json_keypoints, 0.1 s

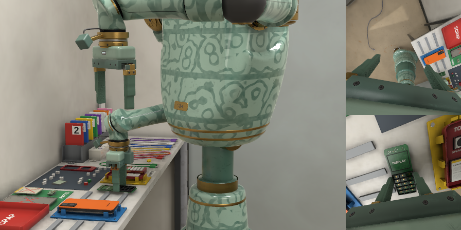R 192 -261 19, 0 0 -100, -80 -61 0, 49. L 442 135 360, 0 0 -100, 0 -100 0, 110. Base. Camera 1001 1070 503, -60 -78 -16, -79 61 0
{"right": {"points": [192.1, -261.3, 139.1, 220.0, -240.5, 19.1, 164.8, -282.4, 19.1]}, "left": {"points": [441.6, 134.5, 479.9, 441.6, 69.5, 359.9, 441.5, 199.5, 359.9]}, "base": [0.0, 0.0, 0.000]}

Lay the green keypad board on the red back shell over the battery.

{"right": {"points": [180.4, -272.9, 164.8, 205.6, -253.6, 44.8, 155.8, -292.8, 44.8]}, "left": {"points": [441.5, 134.5, 480.0, 441.6, 69.6, 359.9, 441.5, 199.6, 360.0]}, "base": [-0.1, -0.1, 0.000]}
